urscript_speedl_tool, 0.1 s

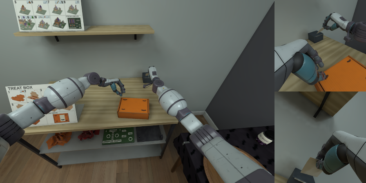R 120 522 886, -5 55 83, -2 -83 55, 0, tips 22 48 152, 30 63 154, 6 66 154. L -124 560 643, 50 85 -17, -39 4 -92, 16, tips 22 -40 153, 30 -76 155, 6 -76 155. Base. Camera 705, 0 65 76, 100 0 0

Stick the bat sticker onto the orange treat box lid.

speedl(in_tool([0.080, -0.132, -0.209, 0.00, -0.11, 0.18]), a=5) # right
rq_move(255) # right
set_thumb([0.000, 0.000, 0.000]) # right
set_index([0.000, 0.000, 0.000]) # right
set_middle([0.000, 0.000, 0.000]) # right
speedl(in_tool([0.000, 0.000, 0.000, 0.00, 0.00, 0.00]), a=5) # left
rq_move(221) # left
set_thumb([0.000, 0.000, 0.000]) # left
set_index([0.000, 0.000, 0.000]) # left
set_middle([0.000, 0.000, 0.000]) # left
set_base([0.000, 0.000, 0.00])
